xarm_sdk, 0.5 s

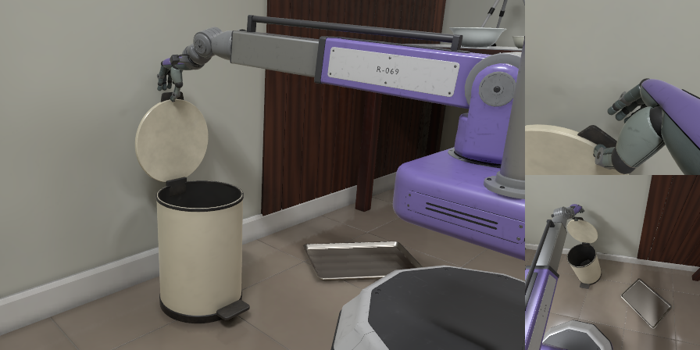R 920 138 619, 38 0 -92, 92 1 38, 48, tips 15 17 122, 21 80 123, 4 80 123, -12 81 120, -28 82 106. Camera -247 886 787, 68 -67 -29, -69 -72 3
arm.set_servo_cartesian([919.6, 137.6, 618.8, 157.4, 0.2, 90.3])
arm.set_gripper_position(440)
arm.move_thumb(15.3, 16.8, 121.9)
arm.move_index(21.2, 79.7, 123.2)
arm.move_middle(4.0, 80.3, 123.0)
arm.move_ring(-12.4, 80.8, 119.7)
arm.move_little(-27.7, 81.8, 106.4)

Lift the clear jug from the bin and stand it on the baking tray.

arm.set_servo_cartesian([934.6, 137.6, 618.8, 157.9, 0.2, 90.0])
arm.set_gripper_position(450)
arm.move_thumb(14.9, 15.3, 121.9)
arm.move_index(21.2, 79.5, 123.2)
arm.move_middle(4.0, 80.5, 123.0)
arm.move_ring(-12.4, 81.0, 119.7)
arm.move_little(-27.6, 81.7, 106.6)
